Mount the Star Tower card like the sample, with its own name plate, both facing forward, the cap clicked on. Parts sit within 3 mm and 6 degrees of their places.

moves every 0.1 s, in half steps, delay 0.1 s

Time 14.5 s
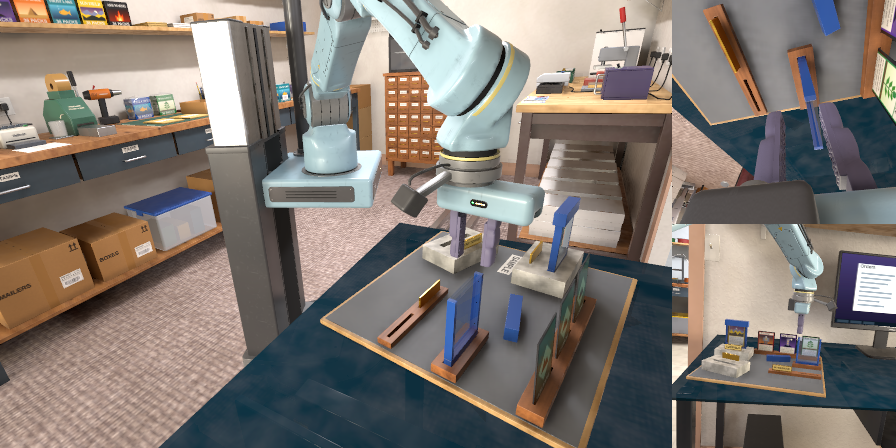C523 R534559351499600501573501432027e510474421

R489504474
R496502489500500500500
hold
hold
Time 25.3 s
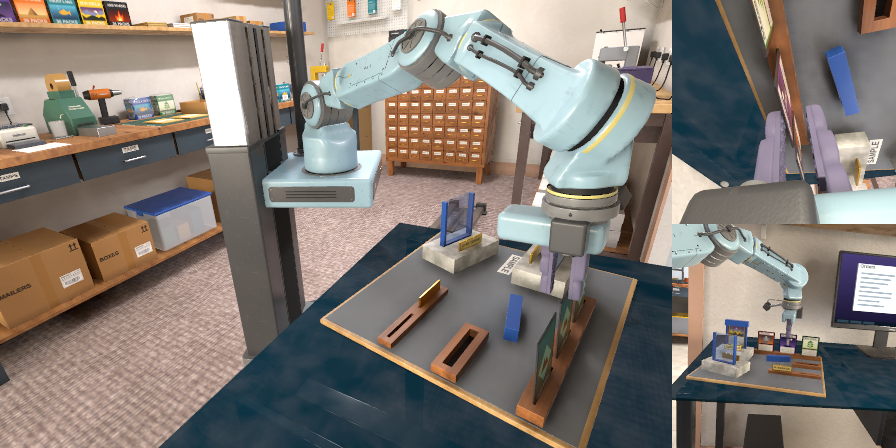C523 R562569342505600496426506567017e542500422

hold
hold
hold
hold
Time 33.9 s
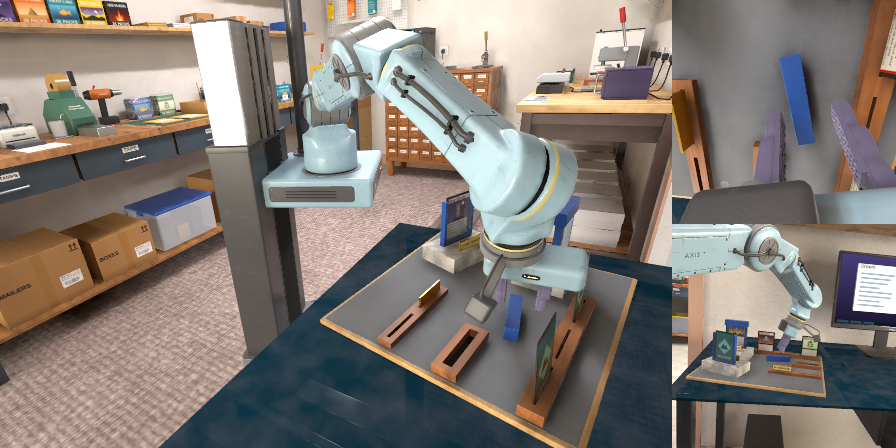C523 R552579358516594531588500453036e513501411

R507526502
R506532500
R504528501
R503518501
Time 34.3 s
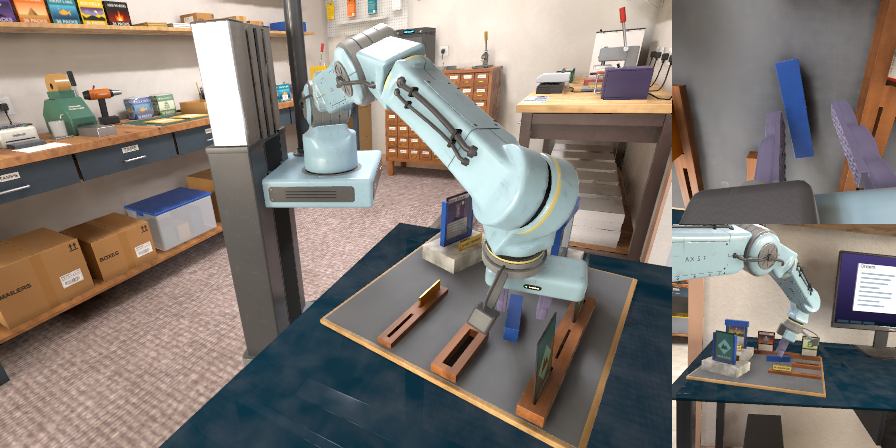C523 R553585358516594531589500454036e515505410

R502508499
hold
hold
R500500500498500501464
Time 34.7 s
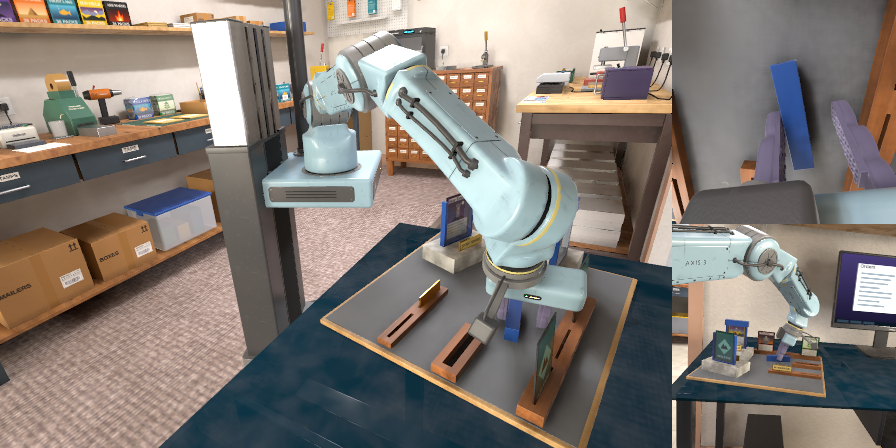C523 R553587358516594532589500454036e515506410

hold
hold
hold
hold
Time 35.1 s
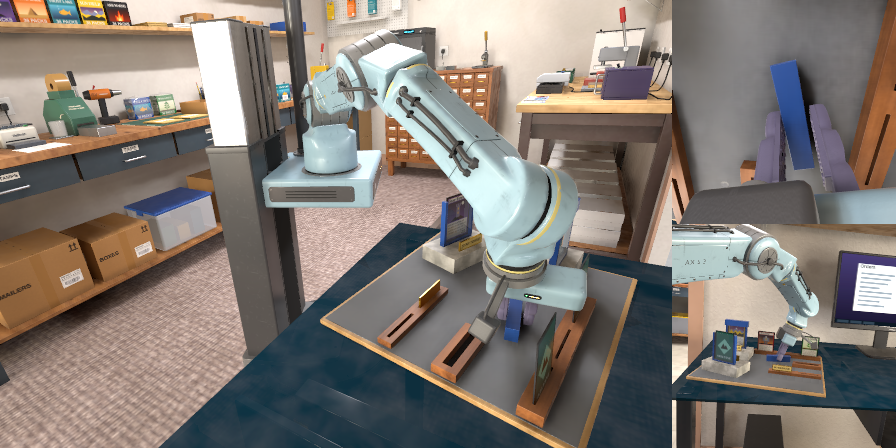C523 R553587358516594531589500454017e515505410

hold
hold
hold
R500484506
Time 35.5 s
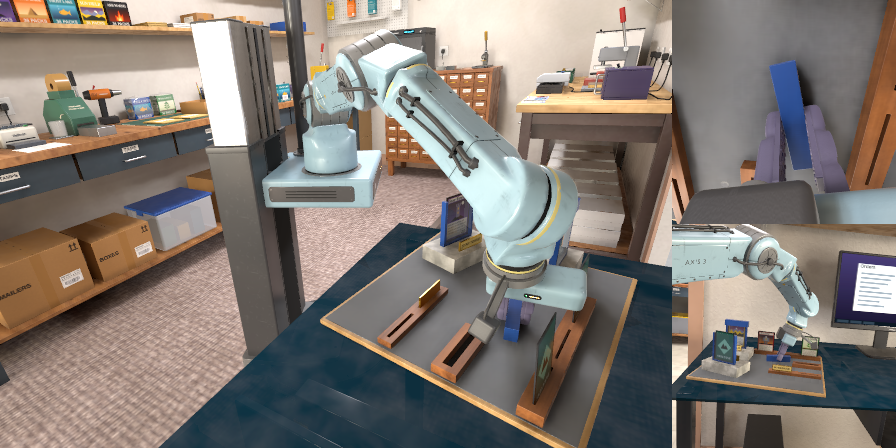C523 R553587358516594531589500454016e515505410

R497468518
R495456537500508500500
R495450554500516500500
R495444567500522500500
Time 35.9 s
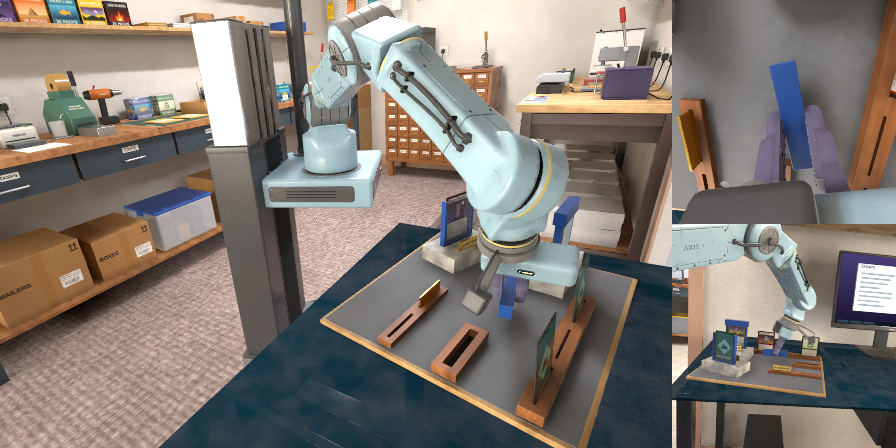C523 R553579364517594530587500450016e512496412

R494442578502524499500
R493444580502524499500e481398552
R493444582500526500500e485402557
R494444584500526500500
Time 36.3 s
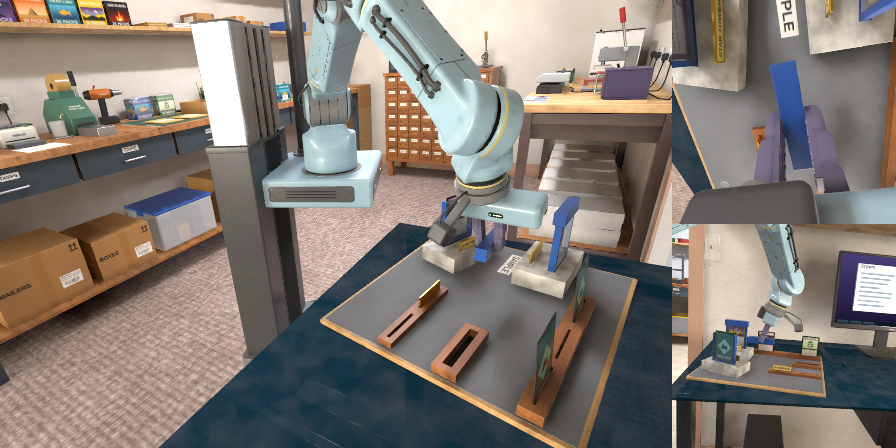C523 R552567381522594526576500435016e507473422

R493446587502526499500
R494452584502526499500
R495458582500526500500
R494470571501520502500
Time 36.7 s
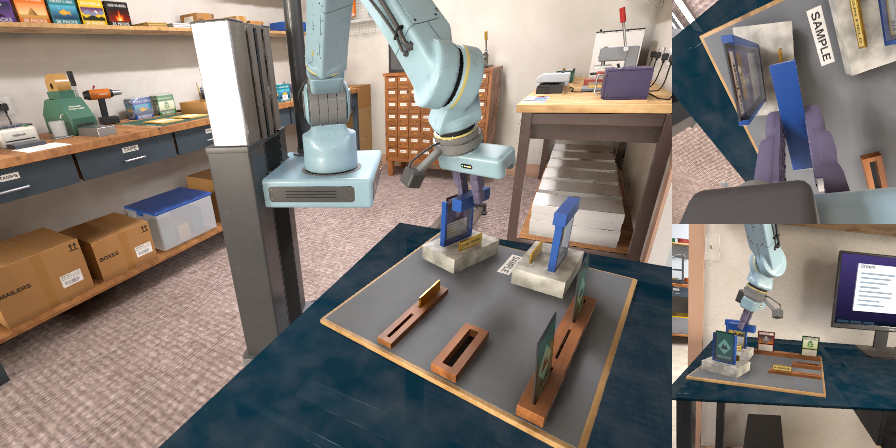C523 R550556400527594521562500421016e503454436

R494484559503512501500
R497502535502506499500
R499514515
R499516504
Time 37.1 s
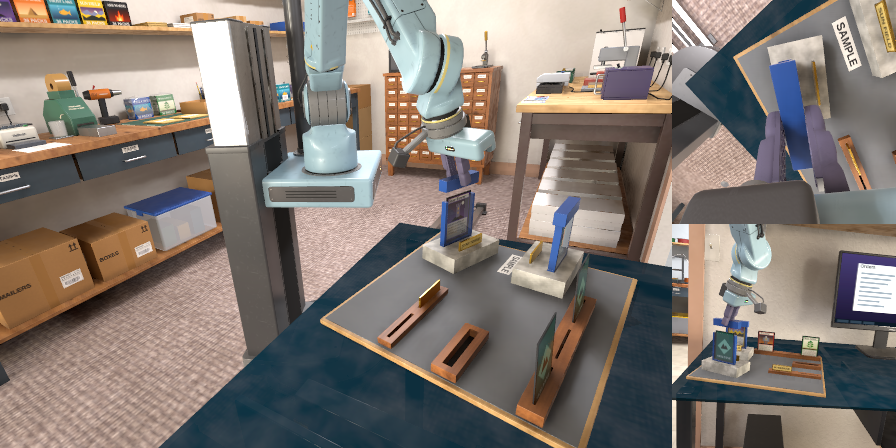C523 R549553411529594519554501416016e501445445

hold
R500500500
hold
hold
R503502501498500501500
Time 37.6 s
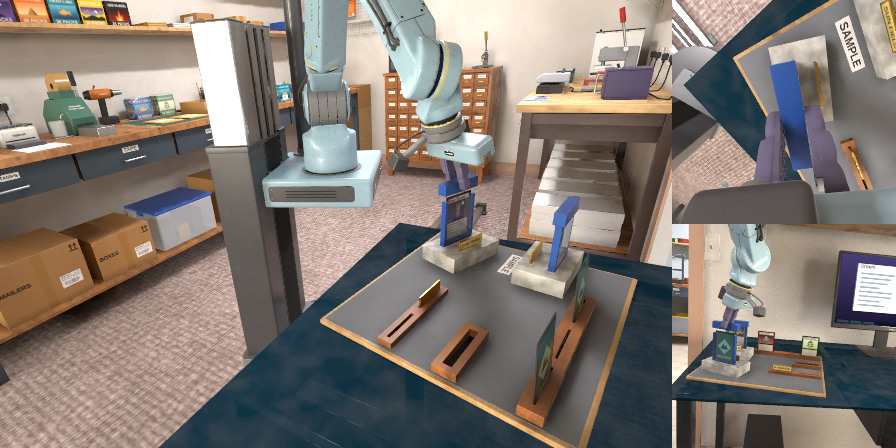C523 R549555411529594519554501416016e501446444

R505506503
R503510503
R500512500
R500510500
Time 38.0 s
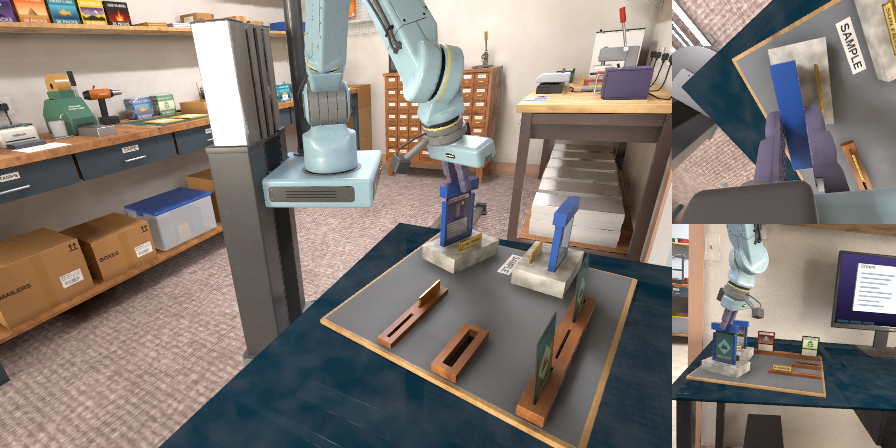C523 R550557411529594519554500416016e502447444

R500512500
R500512500
R500512500
R500510500
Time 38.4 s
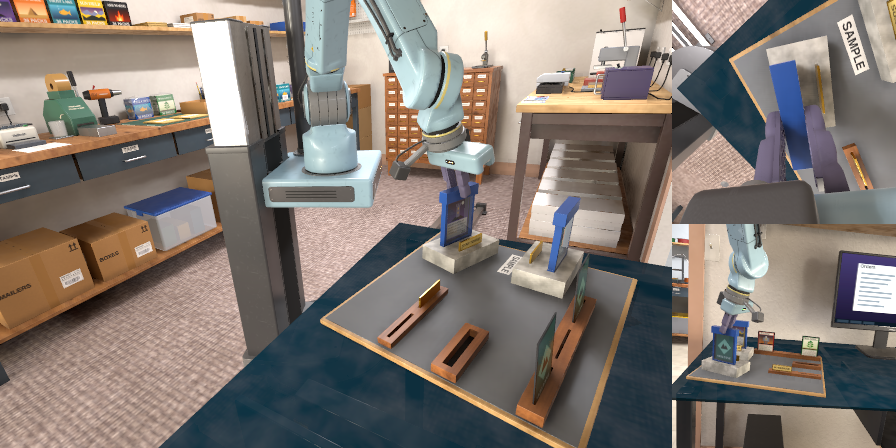C523 R550559411529594519554500416016e502448442

R500510500
R500512500
R500516500
R500520500
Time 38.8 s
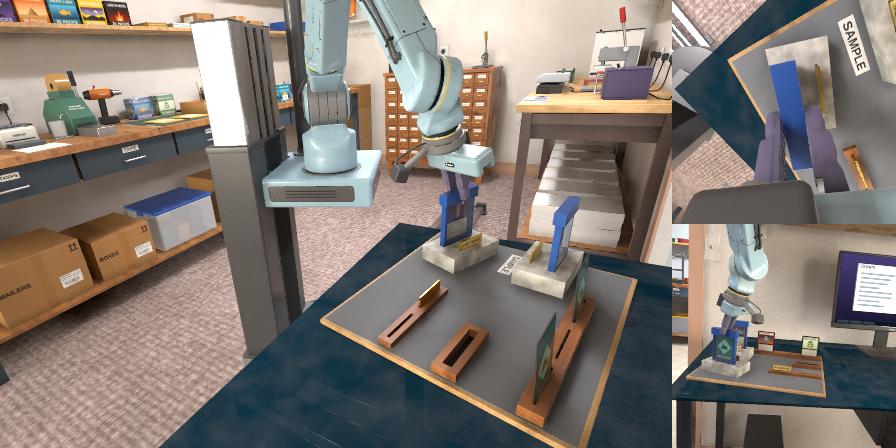C523 R550560411529594518554500416016e502449441

R500524500
R500530500
R502502499
R501500502
